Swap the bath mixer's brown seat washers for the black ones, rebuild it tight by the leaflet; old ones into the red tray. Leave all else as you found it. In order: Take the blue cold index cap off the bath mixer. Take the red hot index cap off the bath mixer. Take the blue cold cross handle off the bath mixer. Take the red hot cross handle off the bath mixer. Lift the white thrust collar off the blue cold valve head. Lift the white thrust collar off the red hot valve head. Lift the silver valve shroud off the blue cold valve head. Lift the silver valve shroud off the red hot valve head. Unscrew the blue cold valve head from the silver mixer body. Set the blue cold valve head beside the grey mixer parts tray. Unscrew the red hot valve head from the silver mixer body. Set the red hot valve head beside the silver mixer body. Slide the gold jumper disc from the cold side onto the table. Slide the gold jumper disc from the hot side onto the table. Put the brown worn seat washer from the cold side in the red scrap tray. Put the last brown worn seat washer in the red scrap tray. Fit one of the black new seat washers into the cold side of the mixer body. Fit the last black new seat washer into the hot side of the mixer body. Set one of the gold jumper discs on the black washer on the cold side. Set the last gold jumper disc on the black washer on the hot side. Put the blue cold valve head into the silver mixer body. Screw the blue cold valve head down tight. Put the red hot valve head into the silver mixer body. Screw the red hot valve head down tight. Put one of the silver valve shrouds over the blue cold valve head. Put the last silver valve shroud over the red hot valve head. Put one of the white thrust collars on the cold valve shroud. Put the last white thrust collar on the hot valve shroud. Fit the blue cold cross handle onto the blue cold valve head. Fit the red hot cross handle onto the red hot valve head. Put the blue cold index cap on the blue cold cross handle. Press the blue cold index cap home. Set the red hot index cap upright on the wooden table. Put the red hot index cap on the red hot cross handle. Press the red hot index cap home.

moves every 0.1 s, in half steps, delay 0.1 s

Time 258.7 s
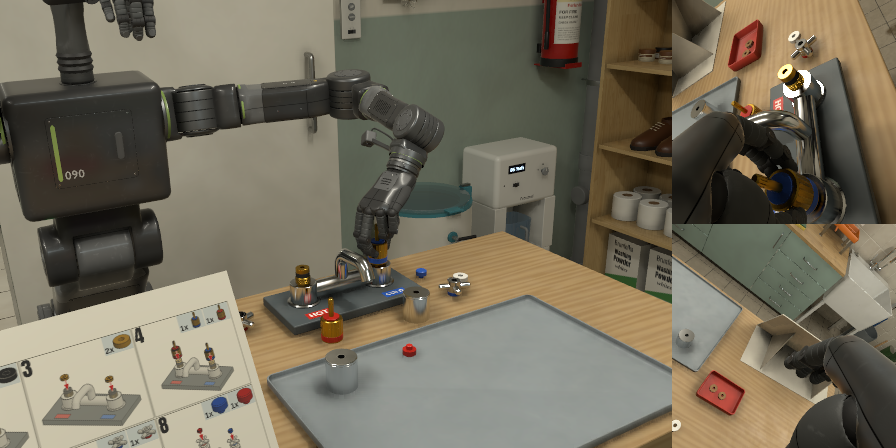C520 R429516499500600500546500411096t515488623i521606624m504606625r487607622l472604602e350507508 L514616536500600500574500568026t514474624i523433625m505433625r490457556l478458551e504562623

L493496500502528501500t500499500i500499500m500499500
L493496503502468501500t499500500i500498500m500498500
L496496502502418501500t500500499i500497500m500497500
L496496502502396501500t501500499i500497500m500497500
L496496502500396500500t501503499i500495500m500496500r500500501
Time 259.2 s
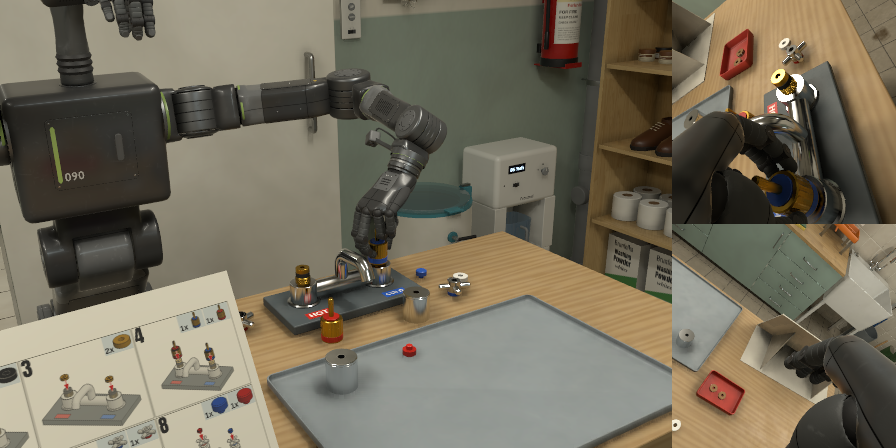C520 R429515500500600500546500411096t515488623i521606624m504606625r487607622l472604602e350507508 L514616536500600500565500576032t513477624i524430625m505431625r490457556l478458551e504561621

L496496499500404500500t501504500i500497500m501496500r500502503l500501501
L497496498500410500500t501502500r500502506l500502505
L497496498498414499500t501500501m501499500r500501504l500501504
L497498501498416499500l501501506
L497498501500418500500r500500502
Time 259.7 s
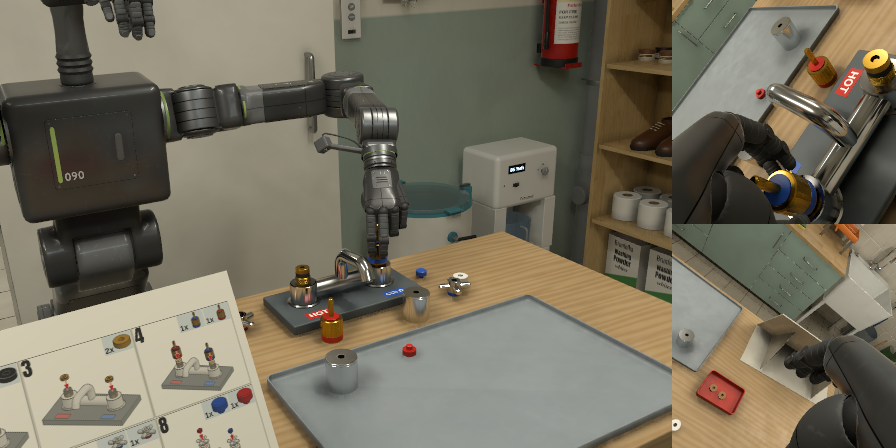C520 R429515500500600500546500411096t515488623i521606624m504606625r487607622l472604602e350508508 L513616536500600501489499599038t515480624i524427625m506426625r490459561l478460555e501564636

L499498502500416500500l501501504e504492493
L498496499500412500500r500500502l500500502
Re501498503 L498496499500406500500r500500502l500500501e512478453
L498500499501398498500r500500502
L499498497501390498500r500500502
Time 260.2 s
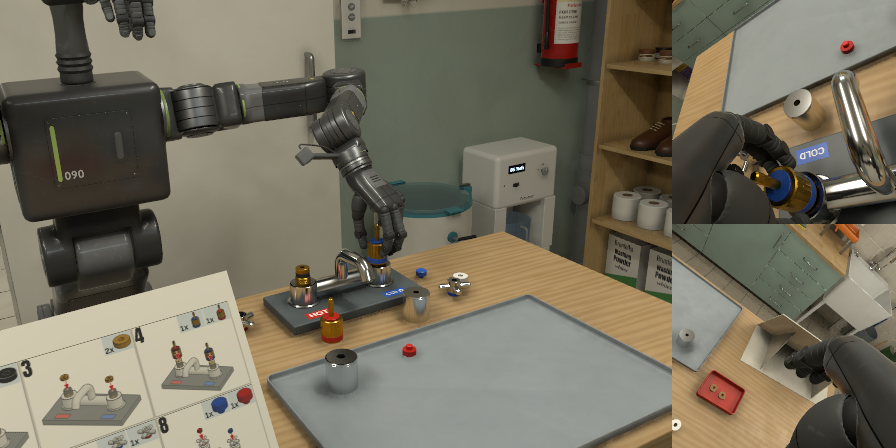C520 R429516500500600500546500411096t515488623i521606624m504606625r487607622l472604602e350507508 L513616536499600500421499562038t515480624i524427625m506426625r490459564l479461559e502562632

L498498499501408498500t500494500i500504500m500506500e508472415
Re507504500 L498498499503448499500t500489500i500510500m500511500
L499498502503480499500t500488500i500511500m500512500
Lt500496499i500501500m500503499
L495498504t502483495i499504498m500507496r500500498l500500498
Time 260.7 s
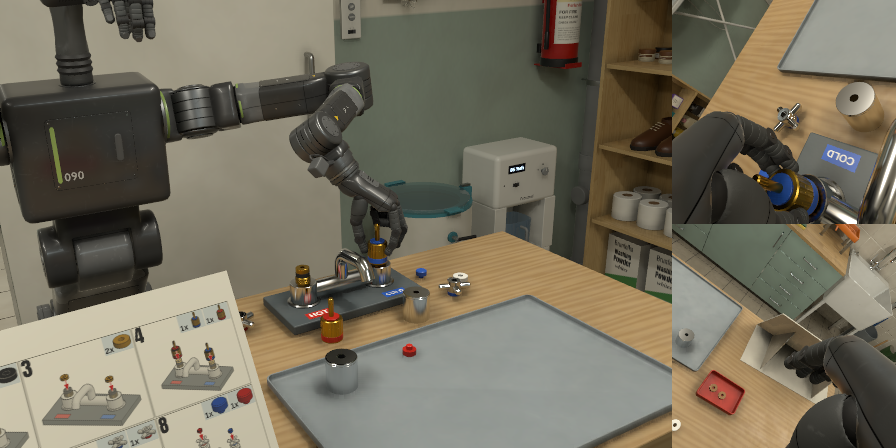C520 R429516499500600500546500411096t515488623i521606624m504606625r487607622l472604602e350508508 L514615536500600500401500513028t515475626i524433626m506431627r490459566l479461559e504557617

Lt503472489i498509496m499513493r500500497
Lt503470488i498513496m499515493r500500497l501500497
L496498502500506500500t503470488i498516495m499518493r500500497
L498496503500540500500t502471489i498516496r500500497l501499498
L498496503499578502500t502474491i498514497m500516495r500500497l501499498e492518574
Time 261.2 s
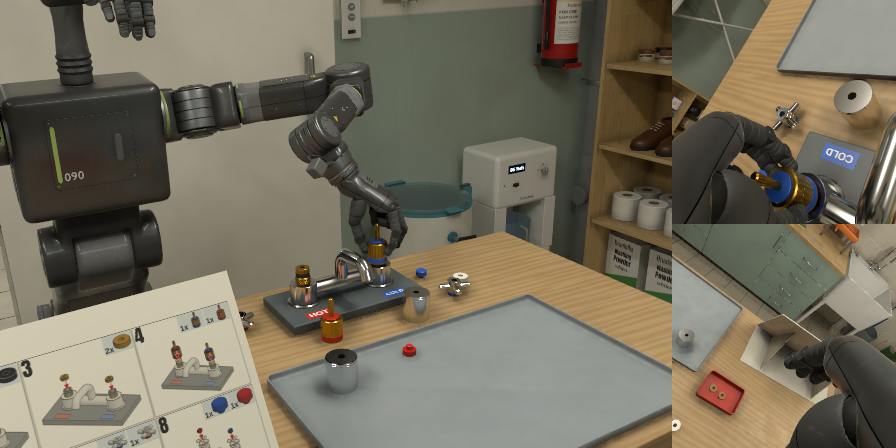C520 R429516499500600500546500411096t515488623i521606624m504606625r487607622l472604602e350508508 L513616536500600500402500517026t516472624i524431625m506430625r490459562l479461556e504557617

L496496502499596502500t501472490i498515496m500517494r500500497l500500498
L496498502499602502500t501470489l500500498
L497498501500598500500r500499497l500500498
L497498501500592500500m499518493l500499498
L496498499497588501500
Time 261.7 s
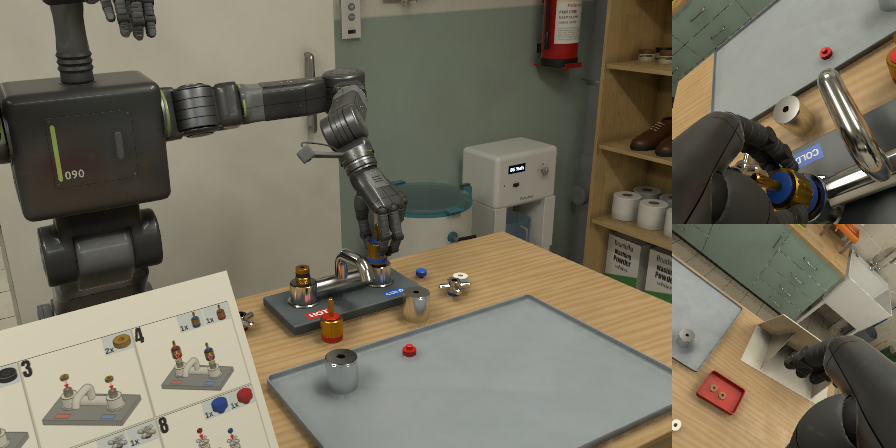C520 R429516500500600500546500411096t515488623i521606624m504606625r487607622l472604602e350507508 L513616536500600501446499584026t515472624i524432625m507430626r490459558l479460553e501562634

L496498499497588501500
L497496501499584502500t504470488r499499499l500499499
L497498501500584500500
Re502500504 L496498499500586500500e509488461
L496498499500592500500
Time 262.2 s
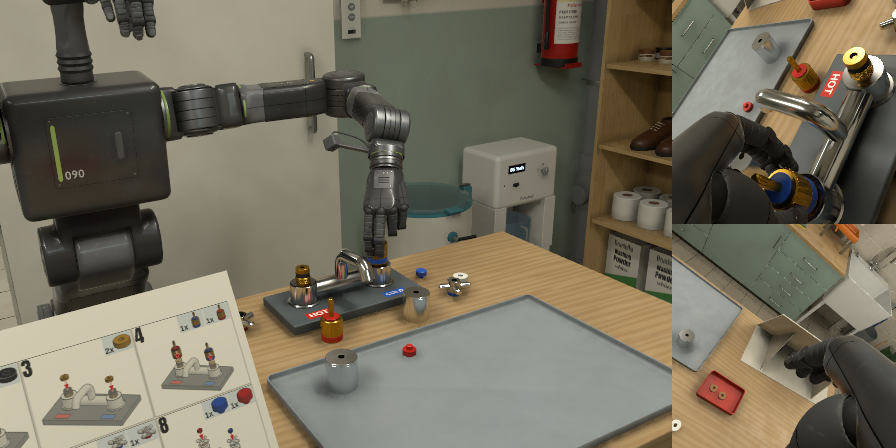C520 R429515500500600500546500411096t515488623i521606624m504606625r487607622l472604602e350507508 L514616536500600500519500598026t515473624i524433625m507431625r490458556l478458551e501563635

L496496499500598500500
L496496499499600502500
L494496498499598502500t502474491i498511497m499513495r500499500e508488407
L494496498500564500500t500490498i499504499m500505499
L494496498501518498500t500499500i500499500m500499500r500501500
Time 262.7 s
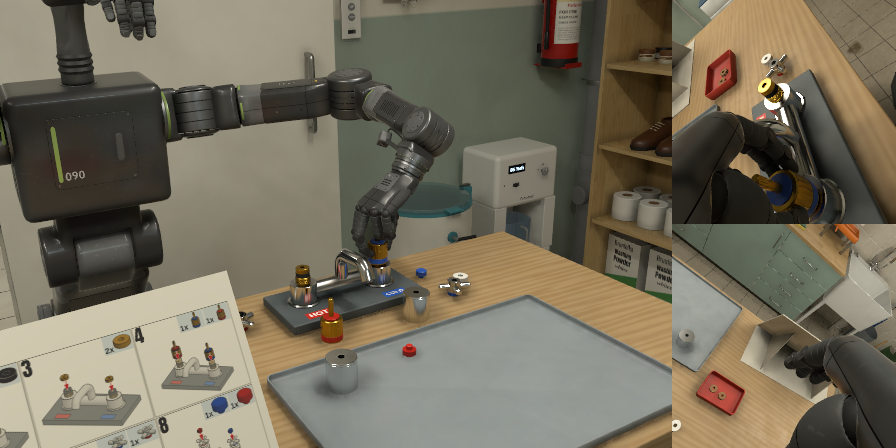C520 R429516500500600500546500411096t515488623i521606624m504606625r487607622l472604602e350508508 L514616536499600500585501552027t516474624i524433625m506432625r490457556l478458551e504561616

L494496501501462498500t499500500i500498500m500498500r500501500
L496498502501418498500t499500499i500497500m500497500
L496498502500398500500t500500499i500497500m500497500
L496498502500396500500t501498500i500500501m500501500r500501504l500502504
L497496501500402500500t500499500i500506500m500508500r500502510l501503509
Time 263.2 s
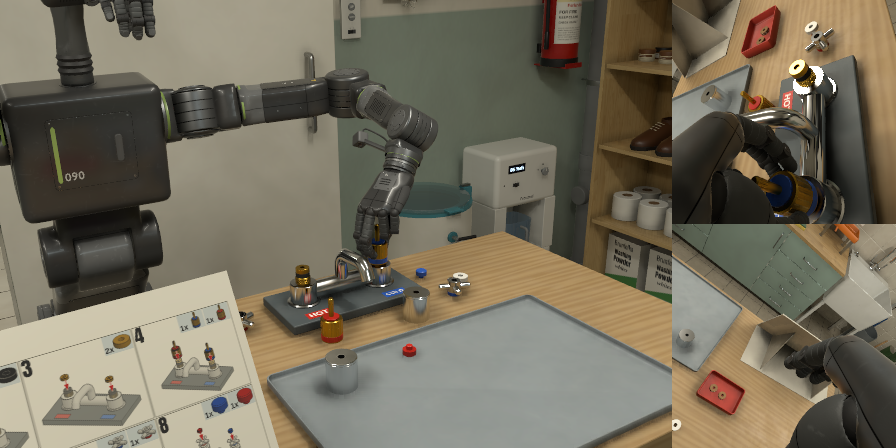C520 R429515500500600500546500411096t515488623i521606624m504606625r487607622l472604602e350508508 L513616536500600501549500587033t515478624i524430625m506429625r490458556l478458551e503561625

L497496501498410499500t500498500i500506500m500506500
L497496501498420499500t501486497i499504498m499506497r500500504l501500503
L499496502498448499500t503474492i498507497m499510494r500499498l500499498
Lt504469489i498510496m499514493r500500497l501500497
L500496500498524499500t502475492i499510497m500513495r500500497l501500497
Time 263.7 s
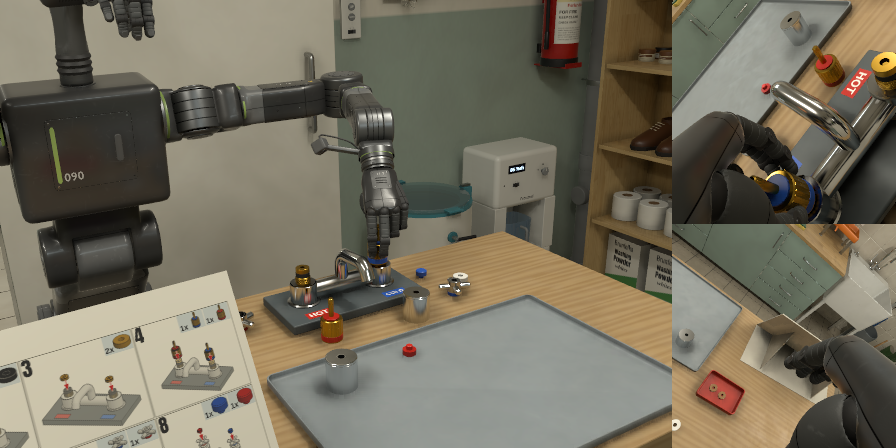C520 R428515500500600500546500411096t515488623i521606624m504606625r487607622l472604602e350508508 L513616536499600500487500599026t516473624i523433625m506430625r490460564l479461558e500564637

L500496500501560498500t501475492i499511497m500515495r500500497e508490481
L500496500500582500500t501474490i498512496m500515494r500500497l500500498
L498496499498590499500r500500497l500500498
L499496497498596499500t500474490l500500498
L499496497498604499500i498511497r500499497l500499498
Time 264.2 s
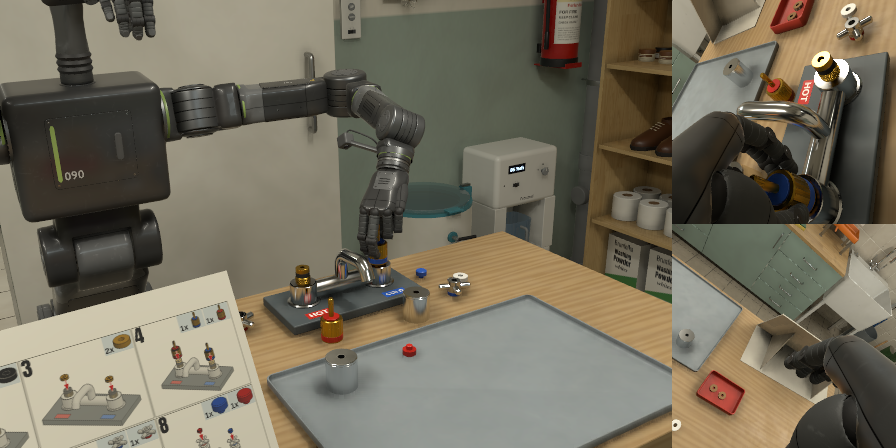C520 R429515500500600500546500411096t515488623i521606624m504606625r487607622l472604602e350507508 L513616537500600501544499590025t517472624i524434624m506431625r490460559l479461554e502562631

L498496496499610502500t500478492i499510497m499513495r500499498
L496494495499578502500t500490497i500504499m500505498r499500500l501500500
L496494495499528502500t500501500i500499500m500499500r500501502l500501501
L495494497498468499500e500494529
L496496499498420499500t498500500i499498500m500497500
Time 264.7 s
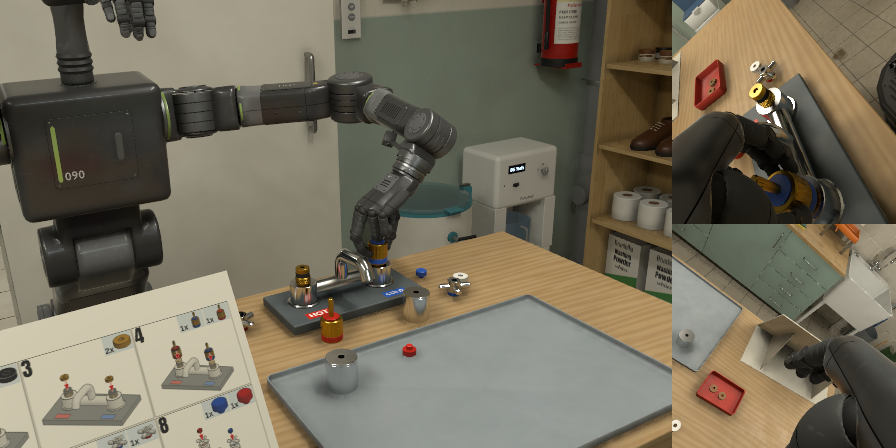C520 R429516499500600500547500411096t515488623i521606624m504606625r487607622l472604602e350507508 L514616536500600501585500552029t519476624i524433624m506430625r490460559l479461553e504562614

L496496502500400500500t499500500i500498500m500497500
L496496502500398500500t500500499i500497500m500497500
L496496499500402500500m500499500
L496496499498410499500t500501500
L496496499498414499500i500501500l501500501
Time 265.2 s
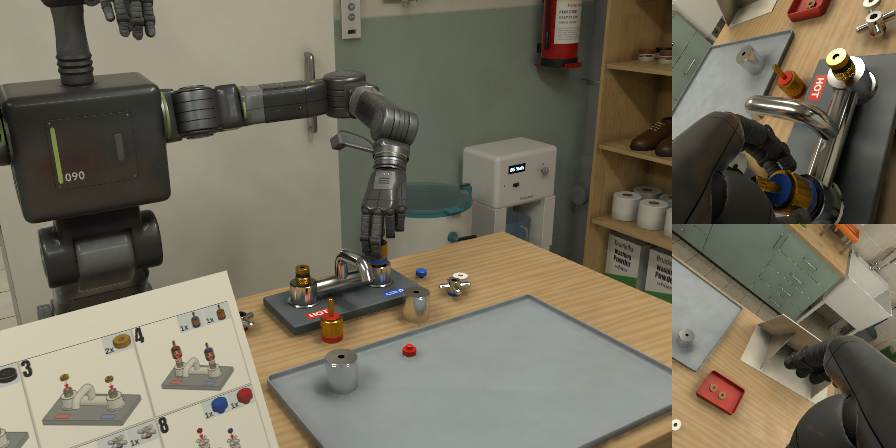C520 R429515500500600500546500411096t515488623i521606624m504606625r487607622l472604602e350508508 L513616536500600501517499599034t517477623i524429625m506427625r490460559l478461553e502563632

L497498501500416500500t500502500i500501500r500500501
L498498499500414500500t499502500i500499500r500500502l500500503
L498498499500414500500i500498501e505492489
L498496499500408500500r500500502l500500503
L498496499501402498500r500500502
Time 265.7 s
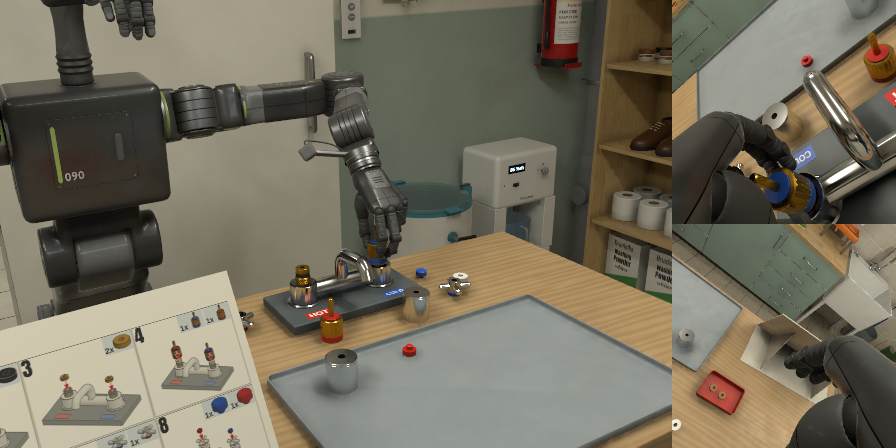C520 R429515500500600500546500411096t515488623i521606624m504606625r487607622l472604602e350508508 L513616536499600500445499583037t516479624i524428625m506427625r490460561l478461556e501564636

Re505500503 L498498499501396498500r500500502e515472426
L498498499501390498500
L500496500501384498500r500500501
L497498501503384499500t499500501i500502500r500499503l500500502e503478390
L497498501503386499500t499494501i500508500m500506501
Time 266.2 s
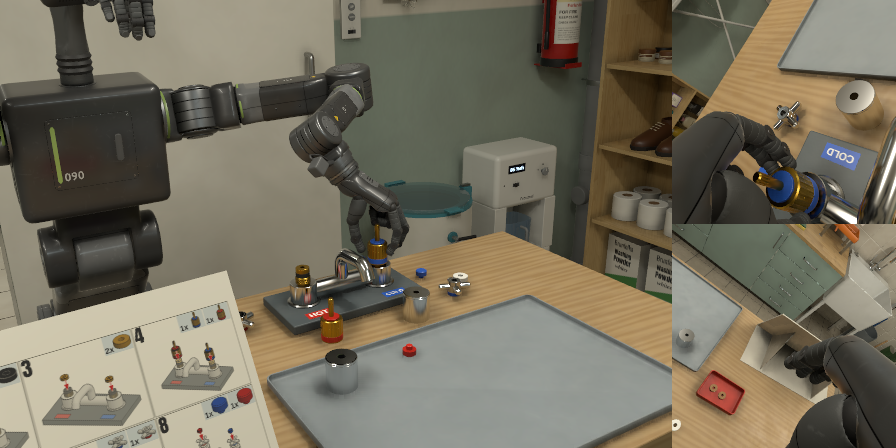C520 R429515500500600500546500411096t515488623i521606624m504606625r487607622l472604602e350508509 L513616536500600499400500503037t516479624i524428626m506427625r490460564l479461558e504558617

L497498501503390499500t499489501i500512500m500511501e490482402
L496500502502420501500t500488500i500500499m500512500
L494498501502462501500t501495498i499503498m500501498r500500499e493486467
L495500504502522501500t503483494i498509497m500506495r500500497l501500498
L496498502502576501500t503473489i497516495m499512493
